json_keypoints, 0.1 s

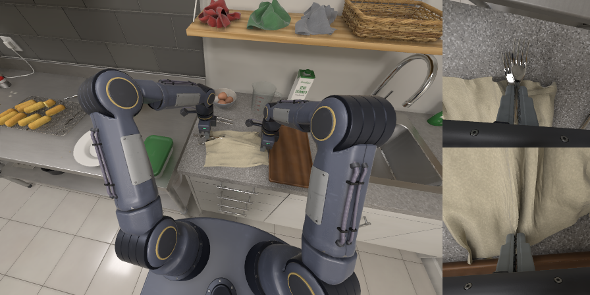R 519 -89 22, 0 0 -100, 100 0 0, 2. L 523 178 52, 0 0 -100, 99 11 0, 5. Base. Head 11 54. Camera 46 15 635, 58 12 -81, 20 -98 0
{"right": {"points": [519.7, -89.3, 142.1, 508.3, -89.2, 22.1, 530.3, -89.1, 22.0]}, "left": {"points": [523.5, 178.4, 171.6, 535.6, 179.6, 51.6, 510.9, 176.8, 51.6]}, "base": [0.0, 0.0, 0.000], "head": [0.199, 0.937]}

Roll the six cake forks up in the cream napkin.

{"right": {"points": [519.4, -89.3, 142.1, 509.0, -89.2, 22.1, 529.0, -89.2, 22.1]}, "left": {"points": [572.9, 167.1, 170.7, 584.6, 168.0, 50.7, 562.4, 166.1, 50.6]}, "base": [0.0, 0.2, 0.000]}
